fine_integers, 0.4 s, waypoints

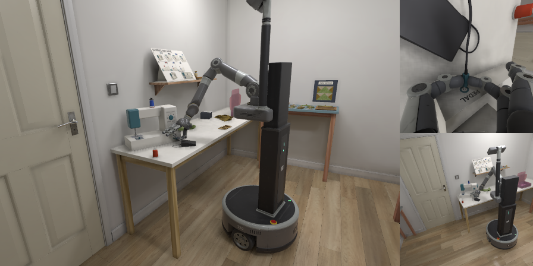R 552 359 39, 19 58 -79, 22 76 61, 6, tips 0 -17 157, 30 95 177, 0 12 159, -30 100 175. Base. Camera -646 1466 533, 63 -73 -27, -77 -64 -3
55241,35889,3885,4135,28457,9705,618,0,-1732,15674,3035,9477,17651,0,1216,15916,-3034,9985,17458,0,0,0

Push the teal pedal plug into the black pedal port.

56609,35428,3920,4143,28457,9709,0,0,-521,15027,3034,9445,17665,0,-743,14656,-3034,10029,17438,2,0,0
